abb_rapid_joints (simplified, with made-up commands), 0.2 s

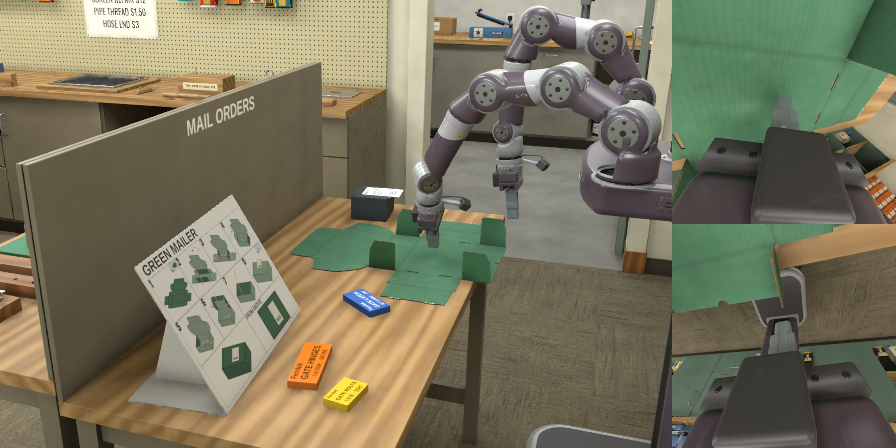R joints -8 30 36 111 29 12 -21, 319 -129 98, -14 9 -99, 0 -100 -9, 0. L joints -14 62 25 66 49 32 -30, 505 -10 37, -1 -41 -91, 0 -91 41, 0. Torso joints 791. Base. Camera 93 1822 752, 33 -88 -34, -94 -35 -1
T_ROB_R: MoveAbsJ [-8.0,29.9,35.6,110.7,28.9,12.4,-20.9], v10, fine, tool0;
T_ROB_R: g_MoveTo 0.0;
T_ROB_L: MoveAbsJ [-13.6,61.8,24.7,65.6,48.8,31.8,-29.5], v10, fine, tool0;
T_ROB_L: g_MoveTo 0.0;
Set_torso [791.2];
Set_base [0.0,0.0,0.0];

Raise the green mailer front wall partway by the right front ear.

T_ROB_R: MoveAbsJ [-8.5,32.3,37.8,109.6,38.4,9.8,-30.0], v150, fine, tool0;
T_ROB_L: MoveAbsJ [-13.5,63.2,20.1,69.8,50.1,31.2,-31.1], v100, fine, tool0;
Set_torso [787.7];
Set_base [0.0,-0.2,0.0];
